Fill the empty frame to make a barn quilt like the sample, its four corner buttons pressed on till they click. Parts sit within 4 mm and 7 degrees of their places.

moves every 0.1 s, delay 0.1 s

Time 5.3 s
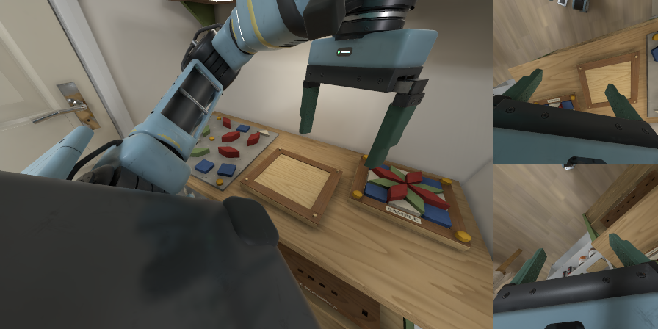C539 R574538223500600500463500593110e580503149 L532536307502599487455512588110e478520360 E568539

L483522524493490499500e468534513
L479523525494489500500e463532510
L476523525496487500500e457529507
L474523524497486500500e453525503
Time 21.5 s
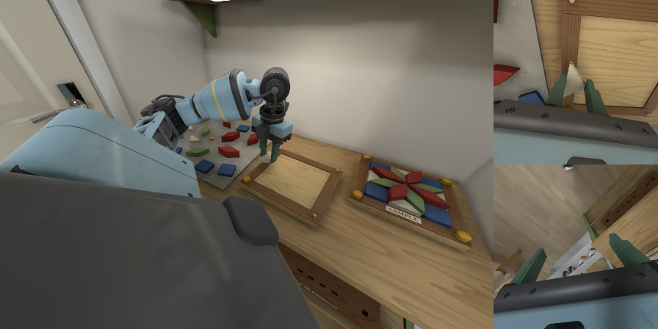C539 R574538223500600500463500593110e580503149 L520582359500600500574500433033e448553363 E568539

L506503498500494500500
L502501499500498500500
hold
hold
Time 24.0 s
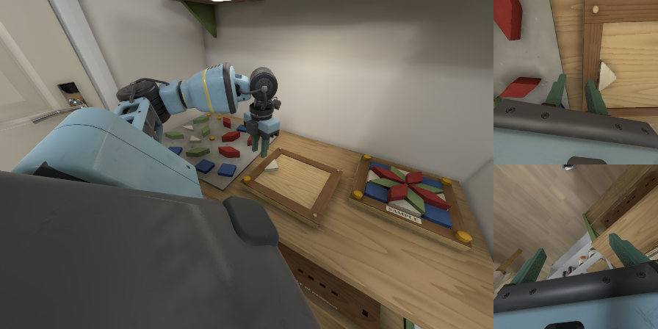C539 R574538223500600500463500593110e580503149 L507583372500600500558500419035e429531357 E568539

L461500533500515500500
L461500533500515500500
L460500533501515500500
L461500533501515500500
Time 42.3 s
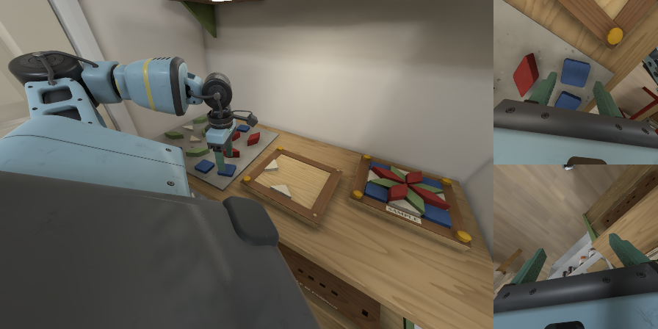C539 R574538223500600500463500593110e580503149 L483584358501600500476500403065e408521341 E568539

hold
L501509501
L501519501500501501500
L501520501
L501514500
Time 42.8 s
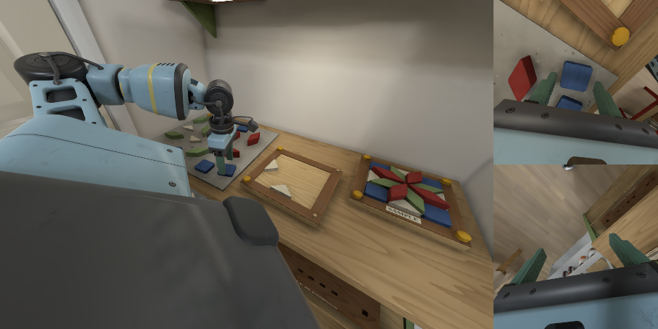C539 R574538223500600500463500593110e580503149 L484590358499600500476500403065e409522342 E568539

L500508500
L500504500
L500502500
hold
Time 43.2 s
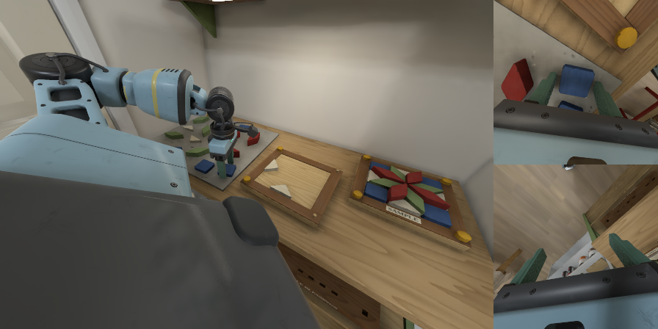C539 R574538223500600500463500593110e580503149 L484592358500600500476500403065e409522343 E568539

hold
L500500500500500500460
L500500500500500500460
L500500500500500500460
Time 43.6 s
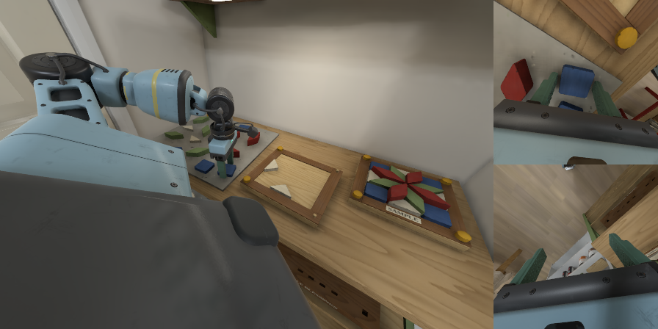C539 R574538223500600500463500593110e580503149 L484593358500600500476500403054e409522343 E568539

L500500500500500500490
L500500500500500500490
L500500500500500500490
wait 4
L500490500
L501480499500501500500
L510475495500505500500e504506505
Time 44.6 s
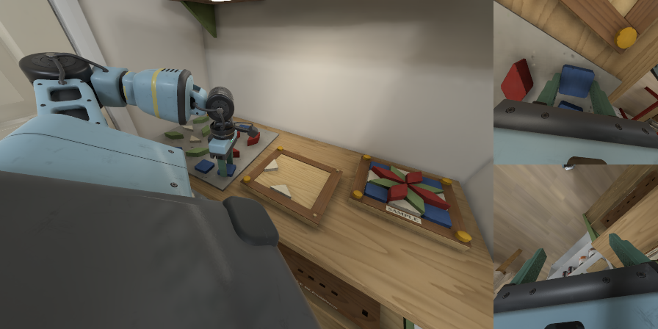C539 R574538223500600500463500593110e580503149 L484590358500600500475500403051e409521342 E568539

L522476491500509500500
L533485487500511500500
L539495484500512500500
L541500483500512500500
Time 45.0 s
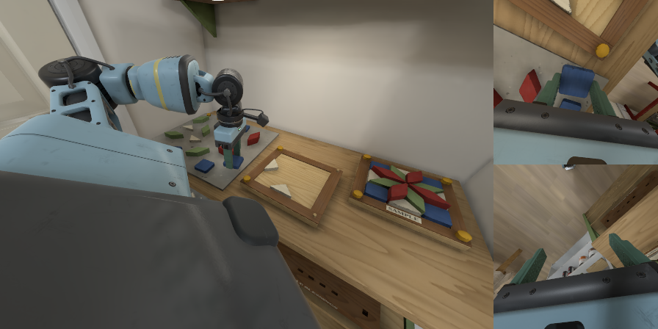C539 R574538223500600500463500593110e580503149 L492581354500600500465500406051e415526348 E568539

L541501483500512500500
L536502485500512500500
L529503488500511500500
L520504492500509499500
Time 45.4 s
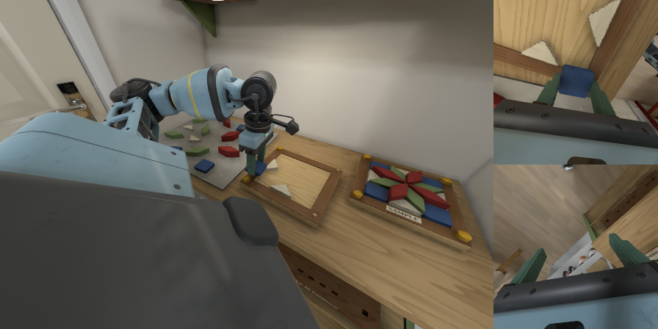C539 R574538223500600500463500593110e580503149 L510582347500600500447500415051e438542361 E568539

L513504494500507499500
L506502497500504500500
L502501499500502500500
hold
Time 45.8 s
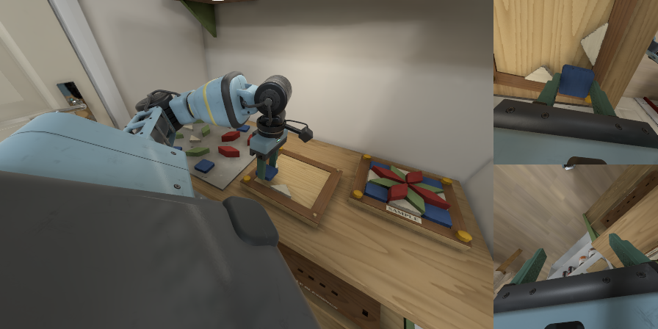C539 R574538223500600500463500593110e580503149 L515583344500600500440500420051e442546363 E568539

L499500500
L499501500
L500508501
L500515501
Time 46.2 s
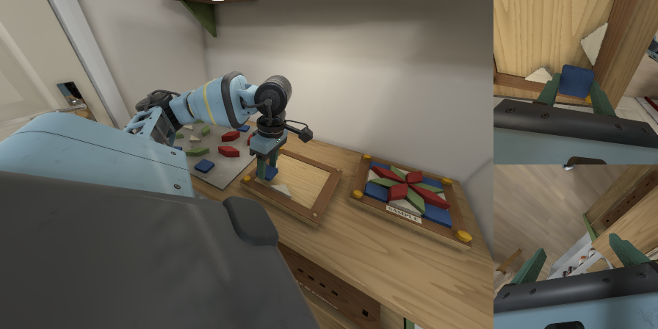C539 R574538223500600500463500593110e580503149 L515584344500600500439500421051e442545363 E568539

L500514501
L500509500
L499505500
L498504500
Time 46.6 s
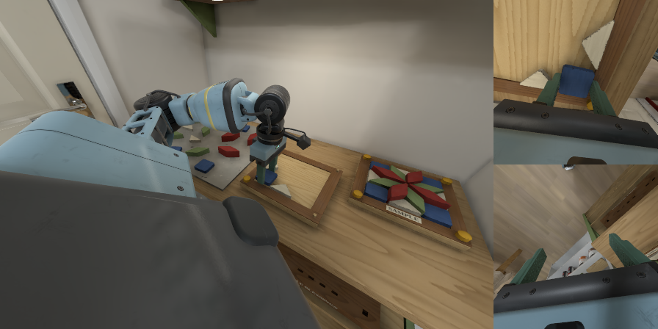C539 R574538223500600500463500593110e580503149 L515589345500600500439500421051e440545362 E568539

L498502500
hold
hold
hold
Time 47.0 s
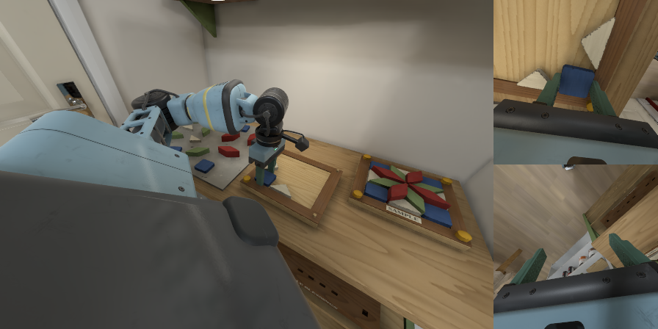C539 R574538223500600500463500593110e580503149 L515589345500600500439500421051e440545362 E568539

L500500500500500500510
hold
hold
hold
L499494500
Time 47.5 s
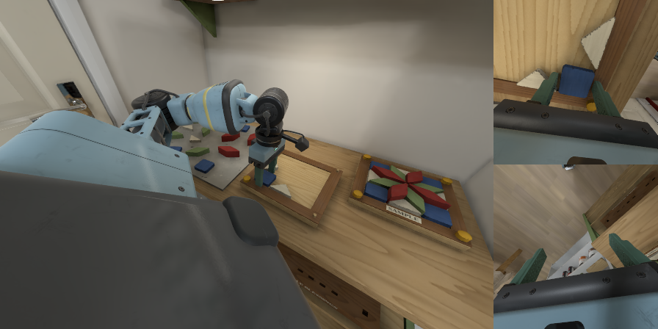C539 R574538223500600500463500593110e580503149 L515589345500600500439500421061e440545362 E568539

L498483502
L489480510
L473487522500501501500
L462494532500501500486e453463479
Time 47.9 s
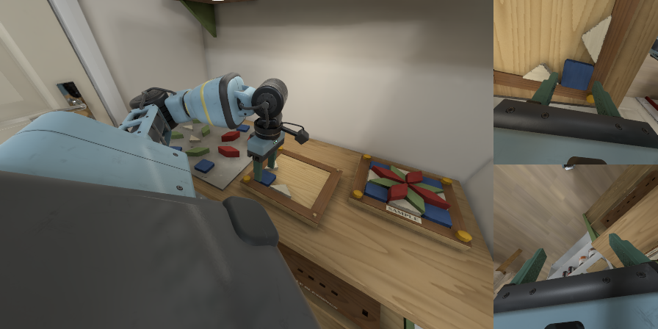C539 R574538223500600500463500593110e580503149 L513584346500600500439500421061e437542361 E568539

L459498535
L459499536500501500500
L459500535
L459500536
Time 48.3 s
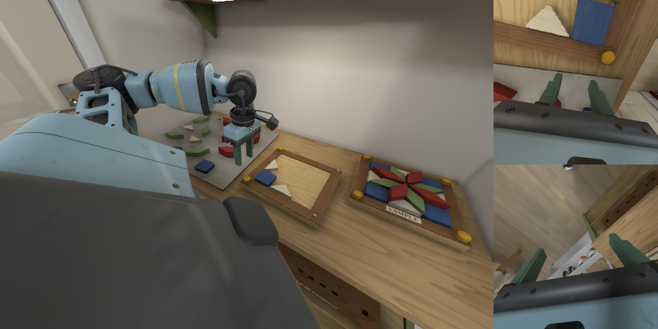C539 R574538223500600500463500593110e580503149 L494583363500600500438500422047e416525349 E568539

L459500536
L459500535500501500500e482492482
L459500535e485496485
L460500536e488498488
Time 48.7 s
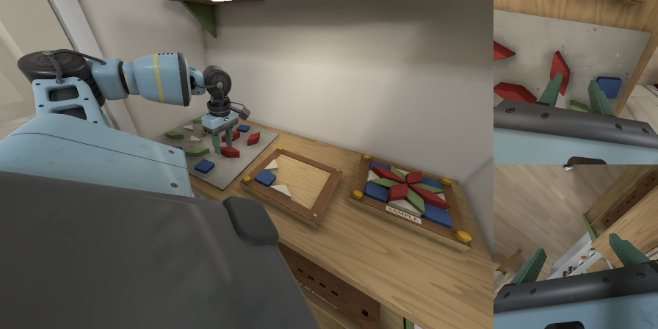C539 R574538223500600500463500593110e580503149 L476583378500600499437500422047e407521340 E568539

L459499536501501500500e491498491
L459500535e494500494
L459500535e497500497
L462501533e499503500
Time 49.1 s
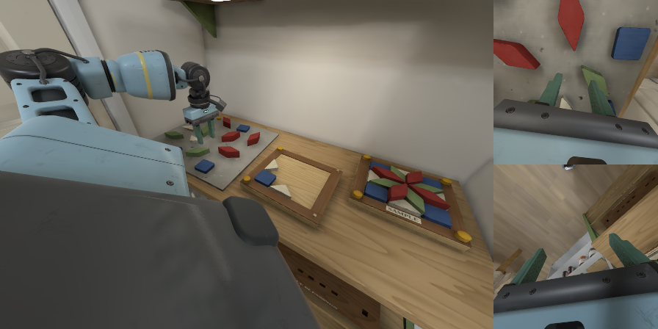C539 R574538223500600500463500593110e580503149 L458583393500600500436500423047e404521338 E568539

L468501528e500504502
L476502521501501500500
L484503514
L491502508500501501500
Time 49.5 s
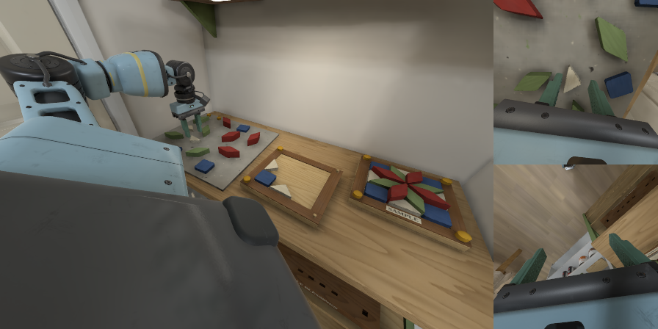C539 R574538223500600500463500593110e580503149 L445584404501600500436500423047e404522338 E568539

L497501503
hold
L500500500
hold
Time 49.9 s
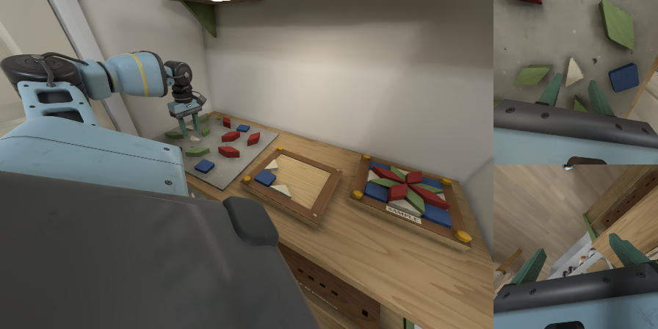C539 R574538223500600500463500593110e580503149 L444584406500600500435500424047e405522339 E568539

L500505500
L501515500
L501519500
L500517500
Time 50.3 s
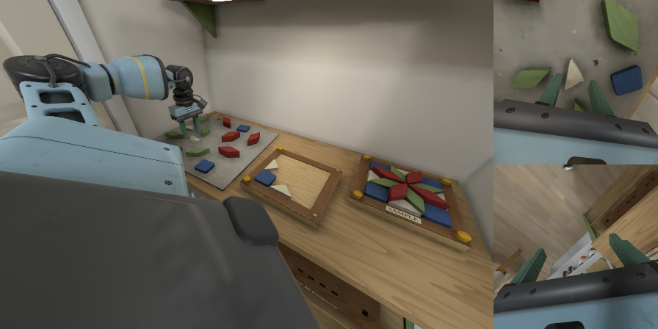C539 R574538223500600500463500593110e580503149 L444588406500600500435500424047e405523339 E568539

L500511500
L500506500
L500503500
hold
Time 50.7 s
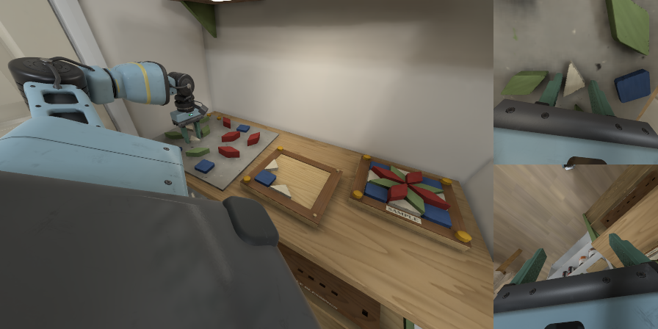C539 R574538223500600500463500593110e580503149 L444592406500600500435500424047e405524340 E568539

hold
L500500500500500500460
L500500500500500500460
L500500500500500500460
L500500500500500500467
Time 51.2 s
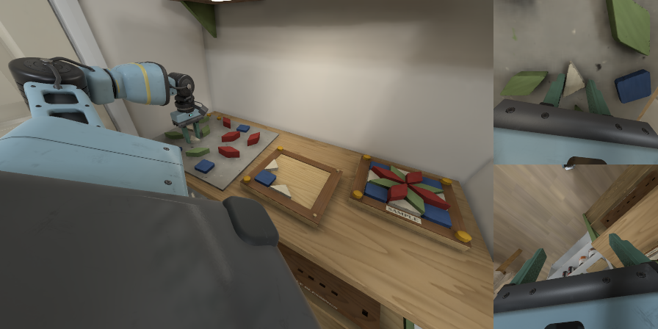C539 R574538223500600500463500593110e580503149 L444592406500600500435500424033e405524340 E568539

hold
hold
L500488500
L503476499
L516473493500499500500e500498499
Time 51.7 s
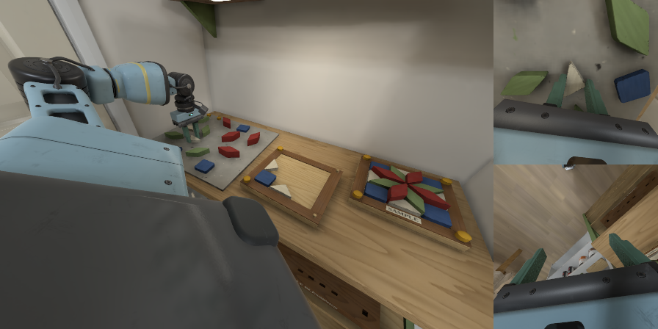C539 R574538223500600500463500593110e580503149 L444591406500600500435500424033e405523339 E568539

L531478486
L542488482
L547496480
L550500479
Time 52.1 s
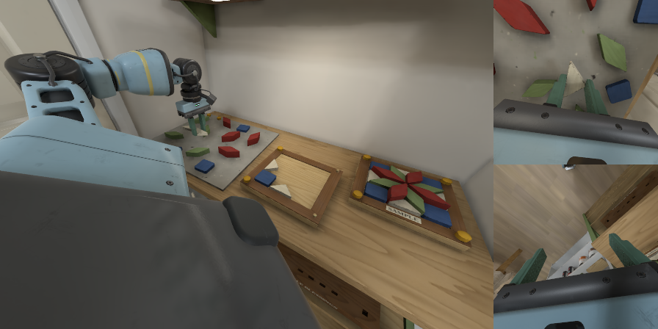C539 R574538223500600500463500593110e580503149 L455581401499600500436500423033e407522340 E568539

L550500478500499499500
L550500478e518511517
L550500479e522515520
L550501479500499500500e524519521
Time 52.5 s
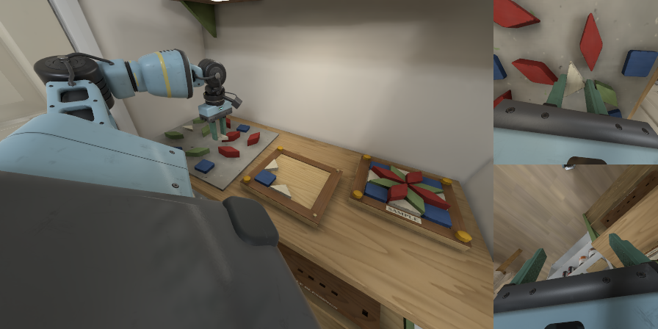C539 R574538223500600500463500593110e580503149 L479581390500600500437500423033e416526349 E568539

L549501479e529520522
L549500479e533524522
L549500479
L550500480
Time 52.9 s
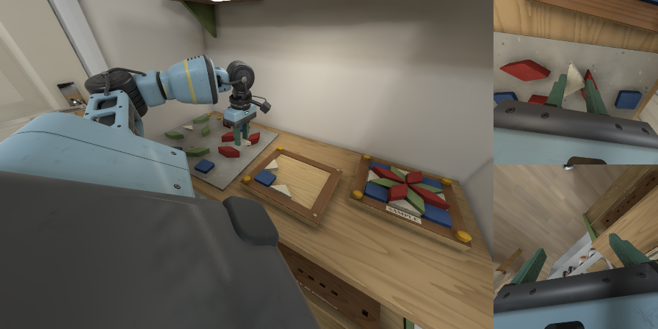C539 R574538223500600500463500593110e580503149 L501581381500600500438500422033e430537358 E568539

L550500480500499500500
L550500479
L549500479500499499500
L549500479e552519504
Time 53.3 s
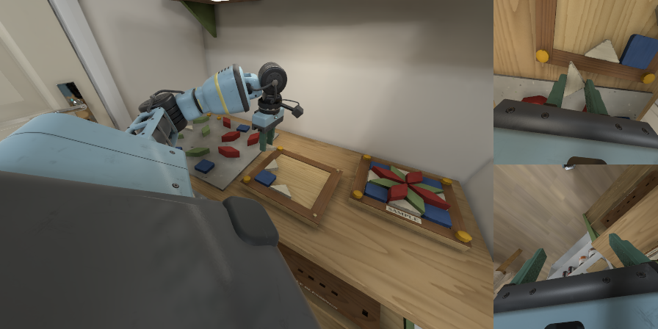C539 R574538223500600500463500593110e580503149 L523581372500600500438500421033e452551364 E568539

L549501480e549508501
L543502482500500500500e540497500
L534503485499499500500e530493499
L523504490e521497498
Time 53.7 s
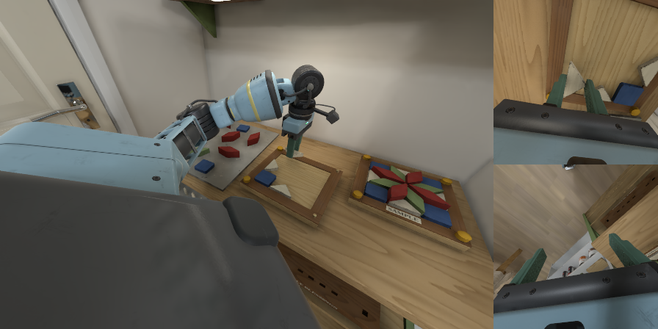C539 R574538223500600500463500593110e580503149 L542582364499600500439500421033e470551364 E568539

L515504494e513499498
L507504497e506500499
Le501500500
hold
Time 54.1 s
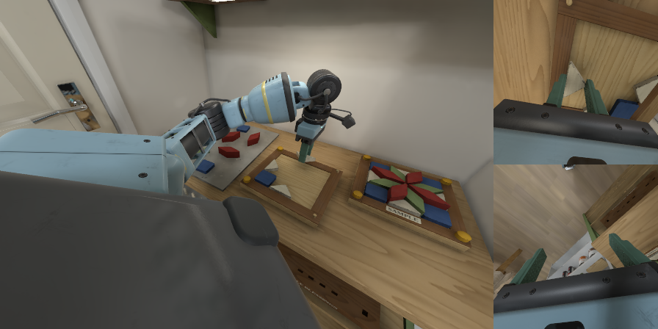C539 R574538223500600500463500593110e580503149 L548584362500600500439500420033e474552364 E568539

hold
L500508500
L500515500
L499514500
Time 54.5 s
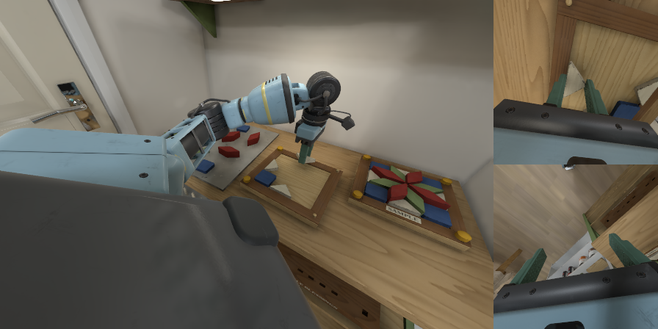C539 R574538223500600500463500593110e580503149 L548586362500600500439500420033e474552364 E568539

L499509500
L500506501
L501504501
L501502501
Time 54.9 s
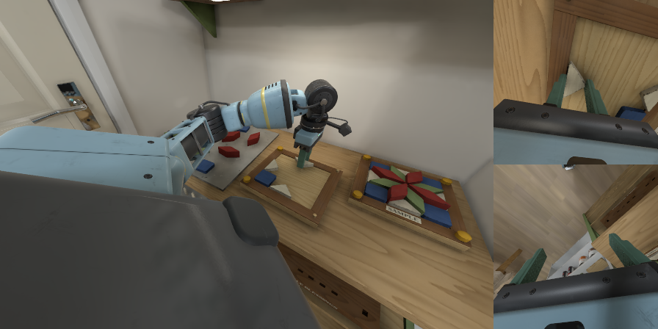C539 R574538223500600500463500593110e580503149 L548590362500600500439500420033e472554364 E568539

hold
hold
L501500500500500500510
hold
L500500500
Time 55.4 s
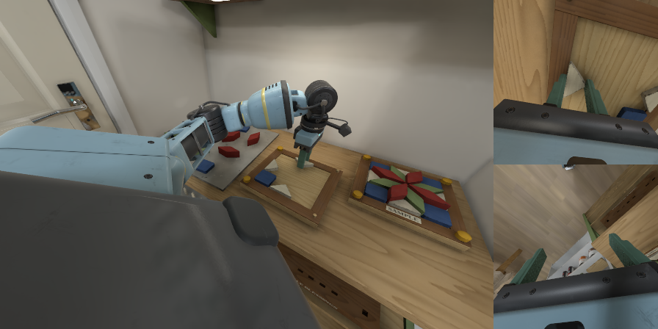C539 R574538223500600500463500593110e580503149 L548590362500600500439500420042e473554364 E568539

hold
L499498500500500500522
L499489501500499500500
L497481505500497500500
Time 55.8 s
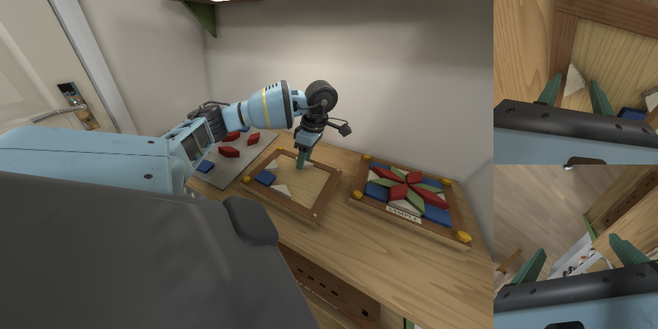C539 R574538223500600500463500593110e580503149 L548589362500600500439500420063e473553364 E568539

L487483518500496500500
L476490533500496500500
L470496541500496500500
L470499541500496500500
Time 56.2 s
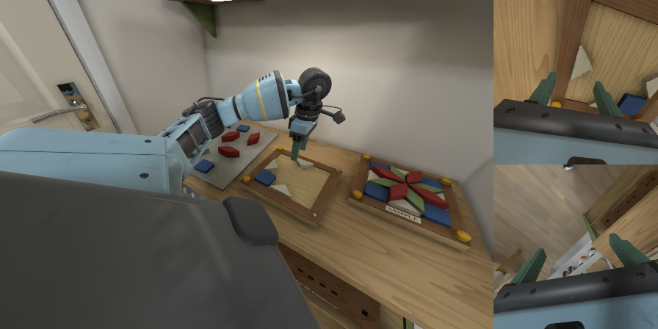C539 R574538223500600500463500593110e580503149 L541583372500600500444500417065e465550365 E568539

L470500541501496500500
L470500541501497500500
L470500541500497500500
L470500541500496500500
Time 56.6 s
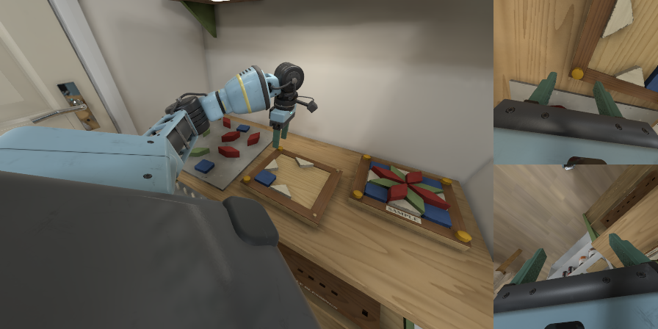C539 R574538223500600500463500593110e580503149 L528583389500600500448500414065e456548365 E568539

L470500541500496500500
L470500541501496500500
L471500541501496500500
L471500542501496500500
